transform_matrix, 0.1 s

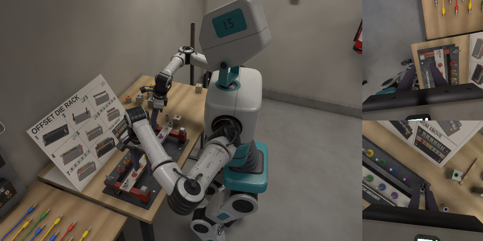R 435 -64 87, 24 8 -97, 30 -95 0, 15. L 335 335 192, 0 0 -100, 98 -19 0, 49. Base. Camera 28 982 1004, 18 -75 -63, -97 -23 -1
right matrix: 0.922 0.304 0.242 0.435 0.294 -0.953 0.077 -0.064 0.254 0.001 -0.967 0.087; gripper: 0.015
left matrix: 0.194 0.981 0.002 0.335 0.981 -0.194 -0.005 0.335 -0.004 0.003 -1.000 0.192; gripper: 0.049
base: 0.000 0.000 0.000

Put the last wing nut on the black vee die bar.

right matrix: 0.922 0.303 0.241 0.434 0.294 -0.953 0.076 -0.064 0.253 0.000 -0.968 0.085; gripper: 0.030
left matrix: 0.194 0.981 0.001 0.335 0.981 -0.194 -0.005 0.335 -0.005 0.002 -1.000 0.192
